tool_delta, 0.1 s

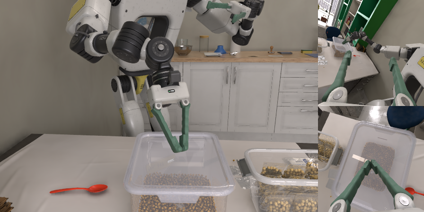R 49 304 648, 20 87 -46, -92 0 -40, 0. L 266 -29 1271, -70 7 -71, -67 -42 62, 124. Camera 482, 0 29 96, 100 1 0

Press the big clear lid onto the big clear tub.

R500505502500500500500 L500500500
